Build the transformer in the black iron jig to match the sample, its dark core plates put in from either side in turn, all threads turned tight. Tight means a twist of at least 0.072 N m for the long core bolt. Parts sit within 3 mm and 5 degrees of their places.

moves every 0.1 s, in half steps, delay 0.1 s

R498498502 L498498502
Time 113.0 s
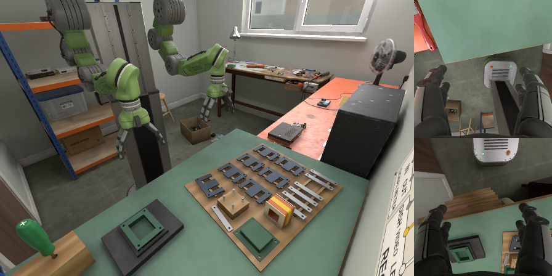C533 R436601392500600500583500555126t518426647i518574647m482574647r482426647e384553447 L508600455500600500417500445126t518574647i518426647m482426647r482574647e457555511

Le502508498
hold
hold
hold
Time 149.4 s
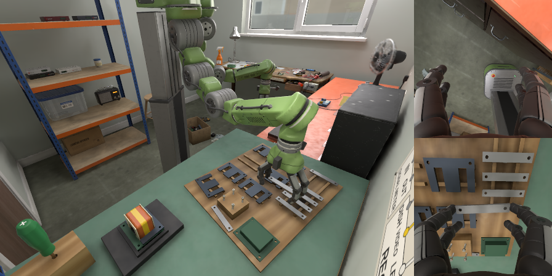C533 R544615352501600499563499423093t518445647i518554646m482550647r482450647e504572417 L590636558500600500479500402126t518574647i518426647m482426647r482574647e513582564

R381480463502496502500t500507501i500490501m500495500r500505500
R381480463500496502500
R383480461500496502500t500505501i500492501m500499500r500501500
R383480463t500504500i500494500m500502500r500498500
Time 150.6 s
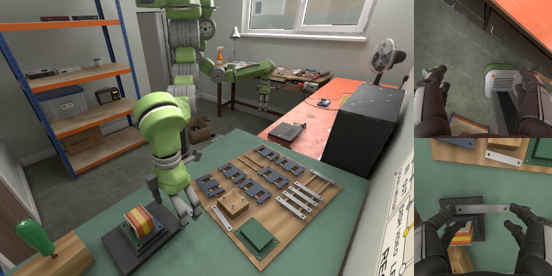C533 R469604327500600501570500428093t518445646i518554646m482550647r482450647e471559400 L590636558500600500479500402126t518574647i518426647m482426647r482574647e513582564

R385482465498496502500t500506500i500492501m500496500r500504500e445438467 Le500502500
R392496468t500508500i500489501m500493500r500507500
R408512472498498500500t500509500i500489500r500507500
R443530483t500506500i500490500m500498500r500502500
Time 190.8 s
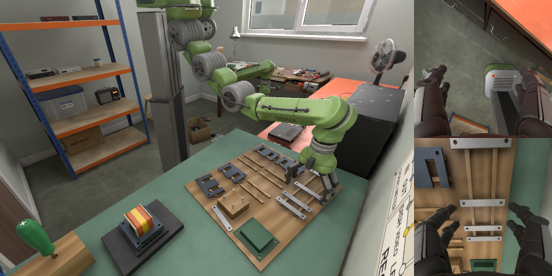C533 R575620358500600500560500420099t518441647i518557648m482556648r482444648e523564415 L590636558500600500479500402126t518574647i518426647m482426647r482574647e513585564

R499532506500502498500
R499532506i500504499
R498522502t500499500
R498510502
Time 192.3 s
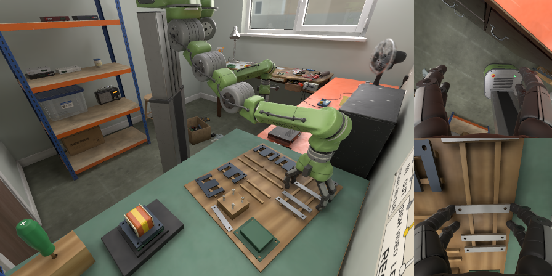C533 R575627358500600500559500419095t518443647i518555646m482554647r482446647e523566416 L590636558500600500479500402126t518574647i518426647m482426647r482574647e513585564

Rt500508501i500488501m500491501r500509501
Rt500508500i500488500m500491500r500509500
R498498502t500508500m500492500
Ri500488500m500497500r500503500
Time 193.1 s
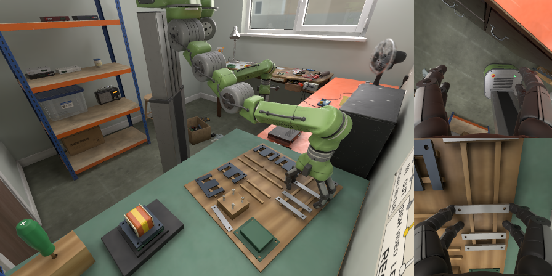C533 R574624357500600500559500419092t518445646i518553646m482548647r482452647e522566416 L590636558500600500479500402126t518574647i518426647m482426647r482574647e513585564

R416466478500496500500i500496500
R386474468500496500500m500501500r500499500
R375476465502496502500t500503500i500497500
R373478464502496502500t500502500r500498500
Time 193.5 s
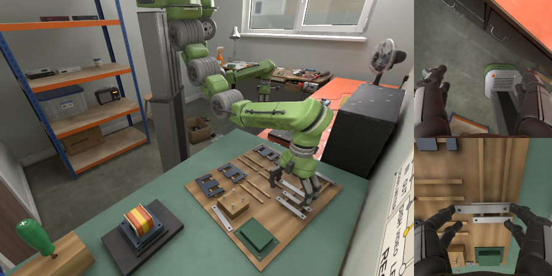C533 R556619352501600499561499421093t518445646i518553646m482550647r482450647e514572415 L590636558500600500479500402126t518574647i518426647m482426647r482574647e513585564

R375478463500496502500t500503501i500494501m500499500r500501500
R375478463500496502500t500505501i500491501m500496500r500504500
R373476464502496502500t500507501i500489501m500494500r500507500
R373478464502496502500t500508500m500494500
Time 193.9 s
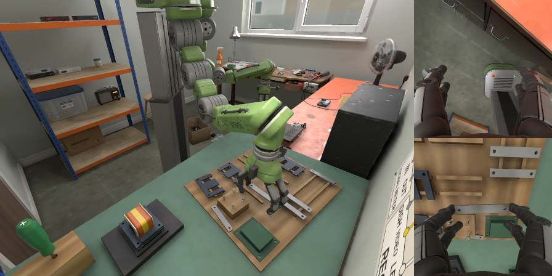C533 R529614344501600500564499423092t518444647i518552647m482548647r482452647e501575413 L590636558500600500479500402126t518574647i518426647m482426647r482574647e513585564

R373478464500496502500t500506500i500492500m500498500r500502500
R373476464500496502500t500505500i500494500m500502500r500498500
R375476465500496502500t500504500i500495500m500504500r500496500
R375476465500496502500t500503500i500495500m500504500r500495500
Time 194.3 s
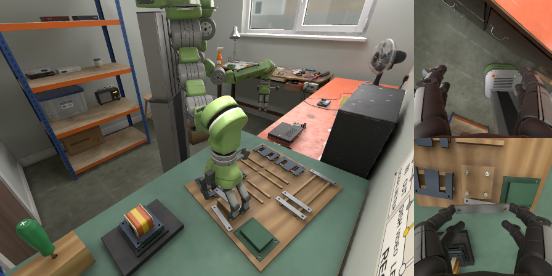C533 R502610336501600500566500425092t518445646i518553646m482546647r482454647e489573408 L590636558500600500479500402126t518574647i518426647m482426647r482574647e513585564

R375476465500496502500i500496500m500504500
R375476465500496500500t500502501r500497500
R375478465500496500500m500502500
R375476465500494502500i500497500m500502500
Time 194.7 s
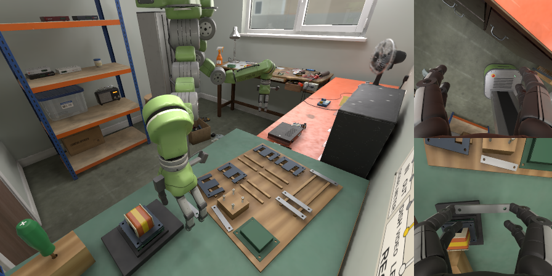C533 R475605328501600500569500427093t518444647i518553646m482550647r482450647e477567402 L590636558500600500479500402126t518574647i518426647m482426647r482574647e513585564

R377476465t500503500i500496500m500501500
R381484465498496500500t500507500i500491500m500495500r500505500
R386498468498496500500t500508500i500489501m500493500r500507500
R412516476m500493500r500507500
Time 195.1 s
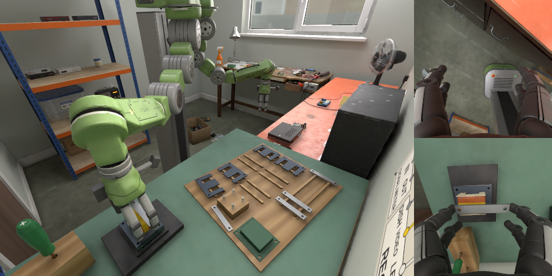C533 R449602320501600501571500430092t518445647i518553646m482548647r482452647e464557395 L590636558500600500479500402126t518574647i518426647m482426647r482574647e513585564

R453534488496498502500t500506500i500491500m500498500r500502500
R484534497t500504500i500493500m500502500r500498500
R498518502t500503500i500494500m500504500r500496500
Ri500495501m500505500r500495500
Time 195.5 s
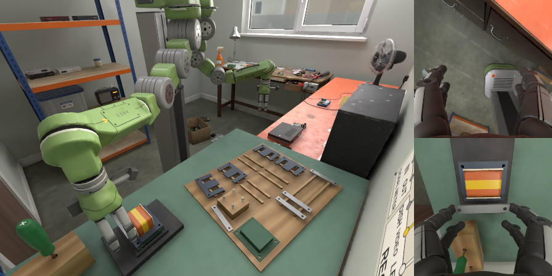C533 R440608317500600500572500431092t518445646i518553646m482545647r482455647e458551392 L589636558500600500479500402126t518574647i518426647m482426647r482574647e514585564

Rt500503501i500496501r500496500
Rm500503500r500497500
R502508504t500502500i500497500r500498500
R504524504500502500500t500502500m500502500r500498500
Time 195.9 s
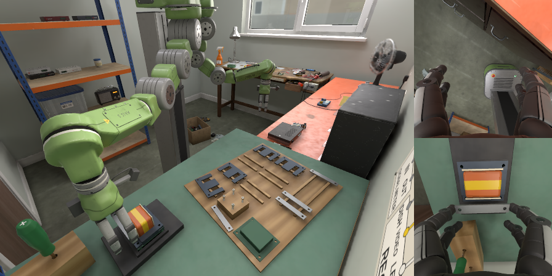C533 R440609317500600500572500431093t518445647i518553647m482550647r482450647e458552393 L590636558500600500479500402126t518574647i518426647m482426647r482574647e514585564

R506536505t500504500i500493500m500498500r500502500
R506538505t500507500i500489500m500494500r500506500
R505534507t500508500i500489500m500493500r500507500
R503520508
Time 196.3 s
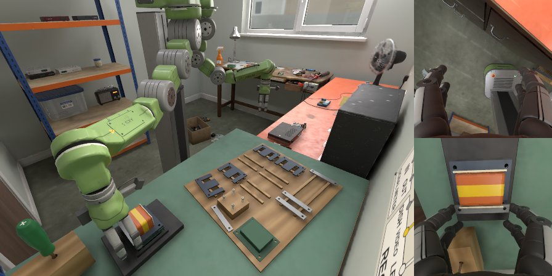C533 R441618318500600500572500430091t518445646i518553646m482546647r482454647e459555393 L590636558500600500479500402126t518574647i518426647m482426647r482574647e513585564

R501508506t500505501i500492501m500501500r500499500
Rt500504501i500494501m500503500r500497500
Rt500504501i500495501m500505500r500495500
Rt500503500i500496500m500504500r500496500
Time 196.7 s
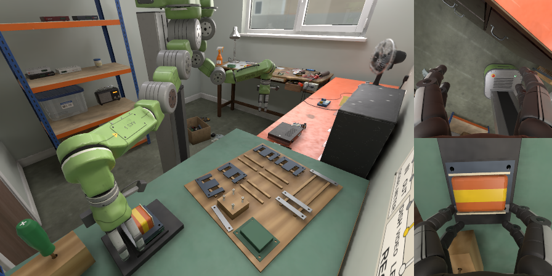C533 R442619318500600500572500430092t518444647i518553647m482546647r482454647e459556394 L590636559500600500479500402126t518574647i518426647m482426647r482574647e513585564

Ri500497500m500503500r500497500
Rt500502500i500498500m500501500r500499500
R500498504t500501500i500500501m500498500r500502500
Rt500499500i500501500m500499500r500501500
Rt500498500i500501500m500501500r500499500
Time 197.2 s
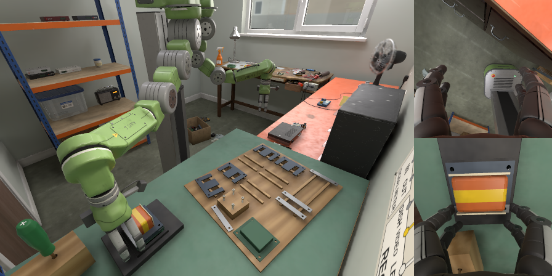C533 R442619318500600500572500430094t518444646i518554647m482548647r482451647e459556394 L590636558500600500479500402126t518574647i518426647m482426647r482574647e513585564

Rt500497500i500502500m500502500r500498500
Rt500497500i500503500m500503500r500497500
Rt500494500i500508500m500510500r500490500
Rt500494500i500510500m500513500r500487500
Rt500497500i500506499
Ri500501499m500505499
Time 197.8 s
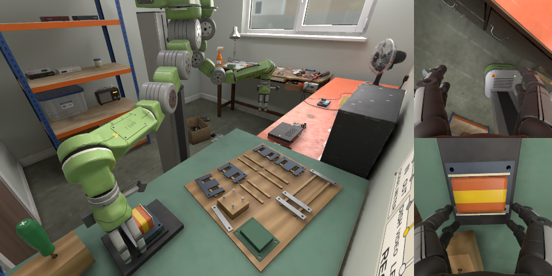C533 R442619318500600500572500430109t518437646i518562647m482558647r482442647e459556394 L590636558500600500479500402126t518574647i518426647m482426647r482574647e513585564

Rt500501500i500499500
hold
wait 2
R498490504
R498474504
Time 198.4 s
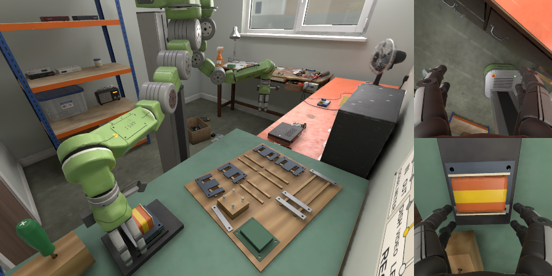C533 R442619318500600500572500430110t518437646i518563647m482563646r482437647e459556394 L590636558500600500479500402126t518574647i518426647m482426647r482574647e513585564

R500456502
R500442502
R500442504
R500454504
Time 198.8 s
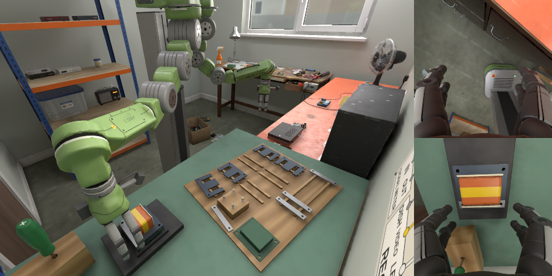C533 R442611318500600499572500430110t518437646i518563647m482563646r482437647e459555394 L590636558500600500479500402126t518574647i518426647m482426647r482574647e513585564

R500472504
R498486502
hold
hold
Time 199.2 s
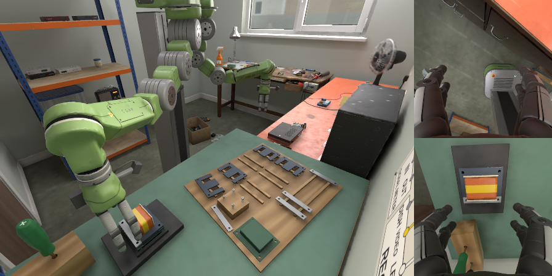C533 R442604318500600499572500430110t518437646i518563647m482563646r482437647e459553393 L590636558500600500479500402126t518574647i518426647m482426647r482574647e513585564

hold
Ri500501500m500501500
Rt500497501i500503501m500504501r500496500
Rt500493501i500507501m500508501r500492500
Ri500509500m500509500r500491500
Rt500493499i500507499m500506499r500493499
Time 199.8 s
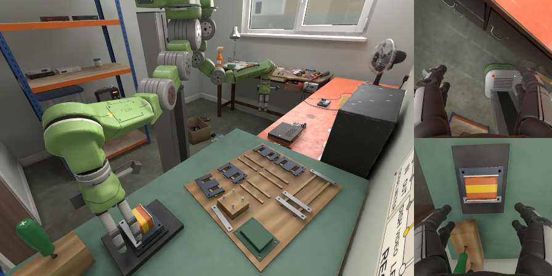C533 R442604318500600500572500430118t518433647i518567647m482568647r482433647e459553393 L590636558500600500479500402126t518574647i518426647m482426647r482574647e513585564

hold
Rt500497500r500499500
Rm500501500
hold
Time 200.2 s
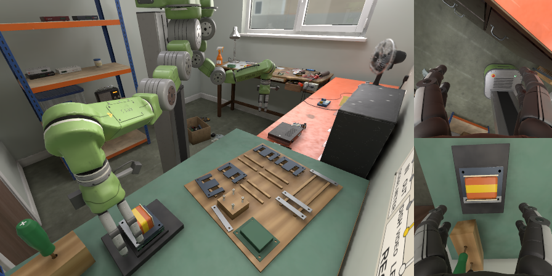C533 R442604318500600500572500430126t518426646i518574646m482573646r482426646e459553393 L590636558500600500479500402126t518574647i518426647m482426647r482574647e513585564

R507492509t500507500i500494500m500493500r500507500
R523482516500502500500t500512500i500488500m500487500r500512500
R546486528t500511500i500488500m500488500r500511500
R574498545500502500500t500509500i500489500m500489500r500511500
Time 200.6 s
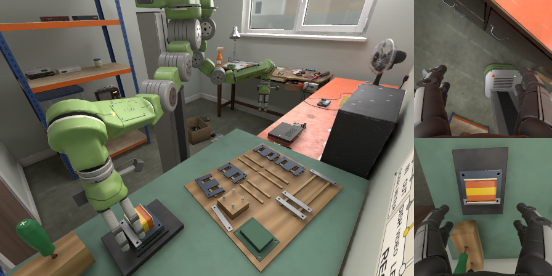C533 R444603320500600500571500430118t518433647i518567647m482566647r482433647e460555394 L589636558500600500479500402126t518574647i518426647m482426647r482574647e513585564

R593508557502504500500t500506500i500489500m500488500r500511500
R603512562502504500500t500505500i500488500m500488500r500511500
R607514562502504500500t500505500i500489500m500488500r500511500
R607514562502504498500t500507499i500488495m500488494r500511496
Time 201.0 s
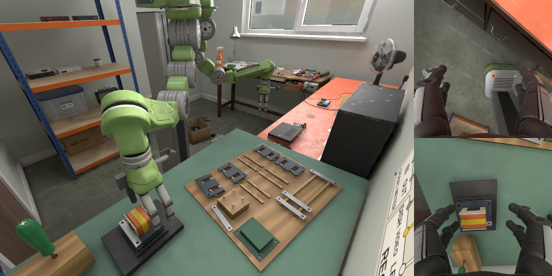C533 R465604332499600499569500428091t518444647i518551647m482550647r482449647e473569406 L590636559500600500479500402126t518574647i518426647m482426647r482574647e513585564

R605514562t500508499i500488491m500488490r500511492
R605514564502504498500t500509499i500488485m500488485r500512486
R605512564t500509496i500489488m500489489r500512487
R605512564502504500500t500509492i500491493m500495494r500511492
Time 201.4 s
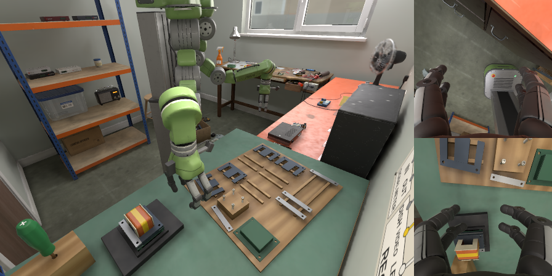C533 R488607344499600499567500426064t518454646i518534635m482533634r482465636e482573418 L590636558500600500479500402126t518574647i518426647m482426647r482574647e513585564

R607514562t500509489i500496498m500497498r500504497
R607514562502504498500t500512489i500497500m500497500r500503500
R605514562t500511492i500498500r500502500
R603514562500504498500t500504499i500497499m500498499r500503499
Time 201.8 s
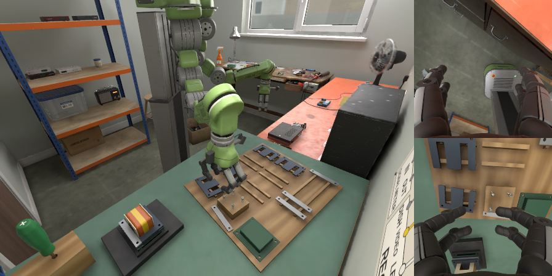C533 R508610356499600499565500424046t518466635i518528631m482529631r482472631e489575425 L590636559500600500479500402126t518574647i518426647m482426647r482574647e513585564

R605512562500504498500t500498502i500494498m500493498r500506498
R605512562t500500499i500499500m500499500r500501500
R603512563502502498500t500503497i500502501m500501501r500498501
R603512562500504498500i500503501r500497501
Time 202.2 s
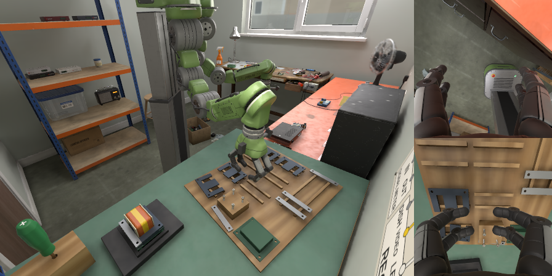C533 R531613368499600499563500423038t518470633i518524630m482524630r482476630e496579431 L590636558500600500479500402126t518574647i518426647m482426647r482574647e513585564

R603512562500504498500
R603512562500504498500t500501500
R601510559500504498500
R595510557
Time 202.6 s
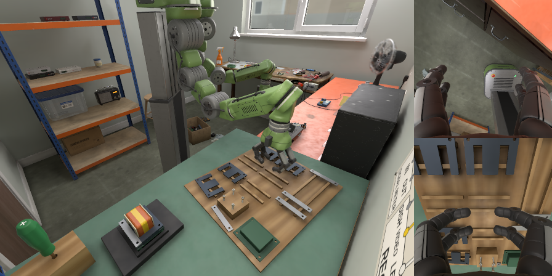C533 R554616381499600500561500421037t518473630i518526631m482526631r482474631e506581435 L590636559500600500479500402126t518574647i518426647m482426647r482574647e513585564

R576514545500502498500
R548522528
R523518514
R505508507
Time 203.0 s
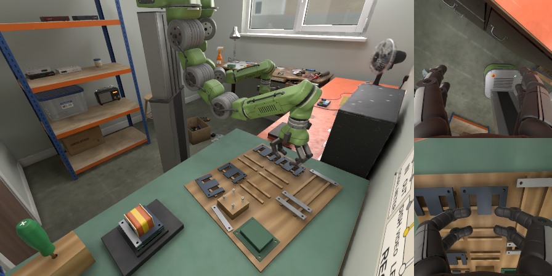C533 R571620391499600500560500420037t518474631i518527631m482526631r482473631e515583437 L590636559500600500479500402126t518574647i518426647m482426647r482574647e513585564

hold
hold
hold
Re496466504
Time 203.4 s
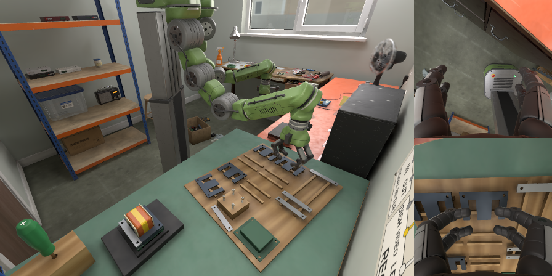C533 R572621391500600500560500420037t518474631i518527631m482526631r482473631e515584437 L590636559500600500479500402126t518574647i518426647m482426647r482574647e513585564

hold
hold
R498488502
R498480502
R498484502
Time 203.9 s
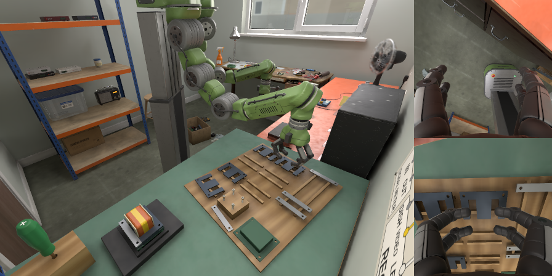C533 R572620391500600500560500420037t518474631i518527631m482526631r482473631e515583437 L590636559500600500479500402126t518574647i518426647m482426647r482574647e513585564

hold
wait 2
Rt500498502i500502502m500502502r500498502
Rt500489510i500512510m500512510r500488510
Rt500473516i500529516m500529516r500471516
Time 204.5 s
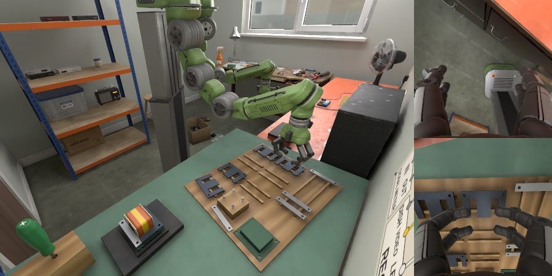C533 R572619391500600500560500420038t518473631i518527631m482527631r482473631e515582437 L590636559500600500479500402126t518574647i518426647m482426647r482574647e513585564

Rt500463513i500535513m500536513r500465513
Rt500467505i500529506m500530506r500471506
hold
Rt500491499i500506500m500507500r500493500
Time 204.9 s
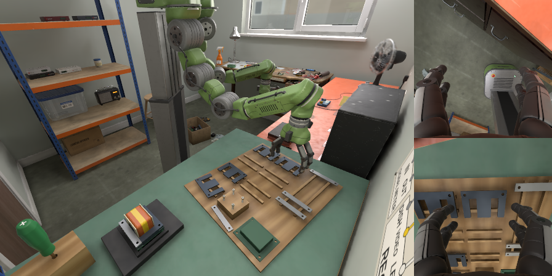C533 R572619391500600500560500420113t518435648i518564647m482564648r482436648e515582437 L590636559500600500479500402126t518574647i518426647m482426647r482574647e513585564

Ri500506499m500505499r500494499
hold
hold
R498486502500490500500t500507500i500493500m500495500r500506500
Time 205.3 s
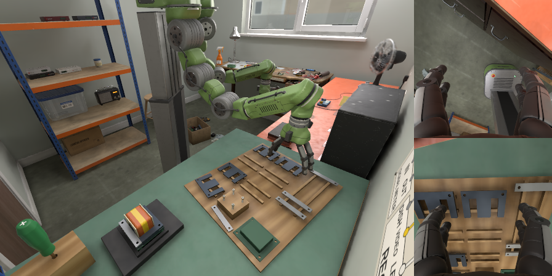C533 R572619391500600500560500420126t518426647i518574646m482573647r482426647e515582437 L590636559500600500479500402126t518574647i518426647m482426647r482574647e513585564

R498478502500476500500t500513500i500488500m500489500r500512500
R498484502500456500500i500488500m500489500r500511500
R498494502500440500500t500509499i500495499m500490499r500509499
R500496500500432500500t500505500i500496500m500496500r500504500
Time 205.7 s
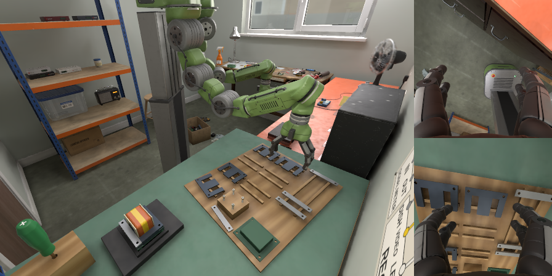C533 R572616391500600500577500436107t518438647i518561647m482562647r482438647e515580437 L590636559500600500479500402126t518574647i518426647m482426647r482574647e513585564

R500498500500428500500t500501500i500499500m500500499r500501500
R498500502500428500500t500498501i500491501m500494501r500507501
R498500502500428500500t500497500i500498500m500498500r500502500
R500498502500428500500t501500500i500499500m500498500
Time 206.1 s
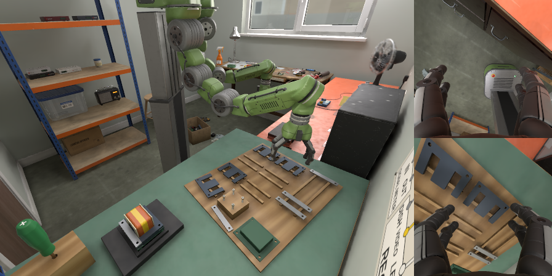C533 R572616391500600500600500491100t518440647i518555647m482556647r482445647e515578437 L590636559500600500479500402126t518574647i518426647m482426647r482574647e513585564

R500498502500428500500t500506500i500495500m500494500r500505500
R498498502500428500500t500503500i500501500m500501500r500499500
R498498502500426500500
R498498502500428500500
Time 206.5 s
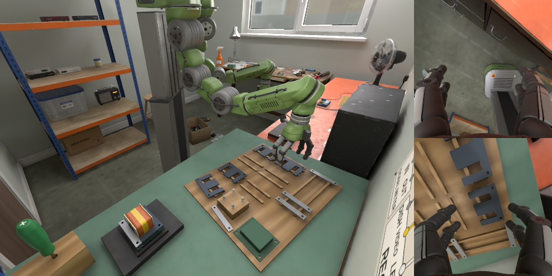C533 R572616391500600500592500538095t518443647i518555647m482555647r482445647e515577437 L590636559500600500479500402126t518574647i518426647m482426647r482574647e513585564

R500498500500428500500
R500498500500428500500
R498500502500428500500
R498500502500428500500
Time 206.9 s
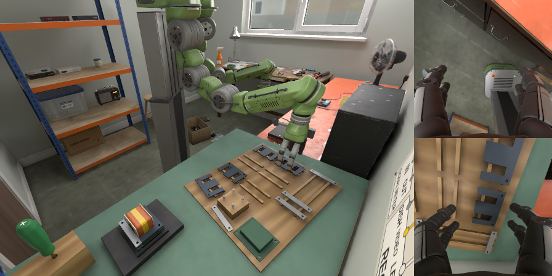C533 R573616391500600500559500581098t518443647i518557647m482557647r482443647e514575437 L590636559500600500479500402126t518574647i518426647m482426647r482574647e513585564

R498498502500426500500
R500498502500428500500
R500498502500428500500
R498498502500428498500
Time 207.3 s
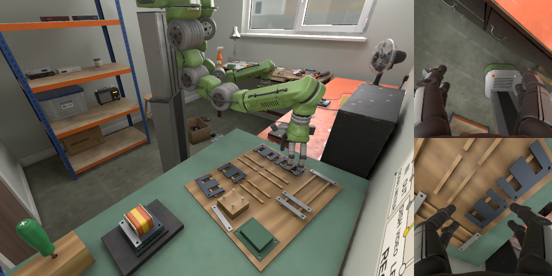C533 R573616391500600500508500600098t518443647i518557647m482557647r482443647e514573438 L590636559500600500479500402126t518574647i518426647m482426647r482574647e513585564

R498498502500428498500
R498498500500430500500
R500500500498436500500
R500510502498454500500
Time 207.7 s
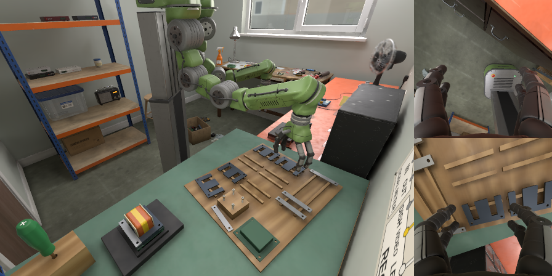C533 R573616391500600501457499590098t518443647i518557647m482557647r482443647e514571438 L590636559500600500479500402126t518574647i518426647m482426647r482574647e513585564

R498520502500472500500
R498516502500488500500
hold
R498498502
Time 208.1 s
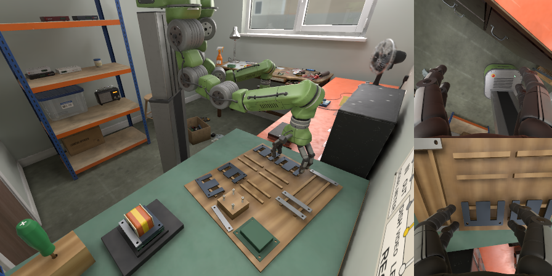C533 R573620391500600500441500580098t518443647i518557647m482557647r482443647e513571438 L590636559500600500479500402126t518574647i518426647m482426647r482574647e513585564

R498498502500500500500
Re496468504
Re496468502 Le502502500
hold
hold
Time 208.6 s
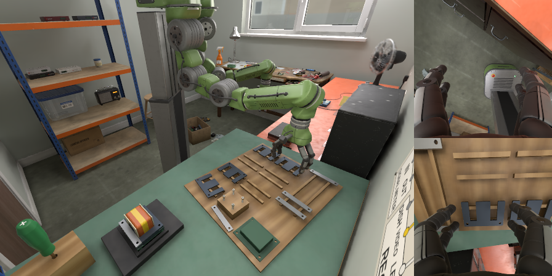C533 R573619391500600500441500580098t518443647i518557647m482557647r482443647e513567439 L590636559500600500479500402126t518574647i518426647m482426647r482574647e513585564

hold
Rt500497500i500503500m500503500r500497500
Rt500492500i500508500m500508500r500492500
Rt500487500i500513500m500513500r500486500
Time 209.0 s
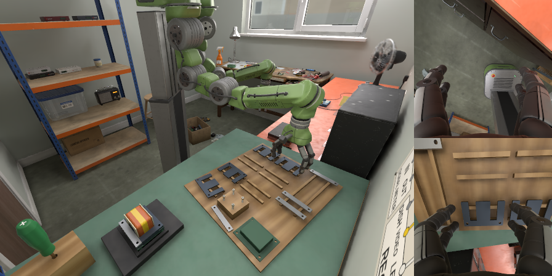C533 R573620391500600500441500581101t518441647i518559647m482559647r482442647e513567439 L590636559500600500479500402126t518574647i518426647m482426647r482574647e513585564

Rt500488500i500509501m500509501r500491501
Rt500494500i500506500m500506500r500494500
Rt500498500i500505499m500505499r500496499
Rt500498499i500504499m500504499r500496499
